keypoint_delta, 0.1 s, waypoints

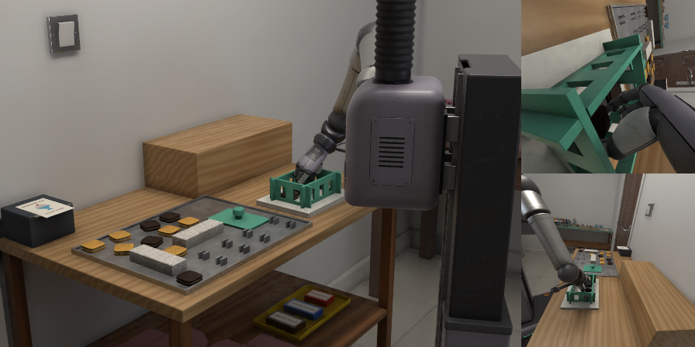R 105 593 1772, -30 91 28, -61 5 -79, 30, tips 12 10 104, 13 68 105, 5 37 53, -8 37 47. Base. Camera 1421, 0 30 95, 100 1 0

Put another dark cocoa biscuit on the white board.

R494500499502500503497500496t500500500i500500500m500500500r500500500 B500500494
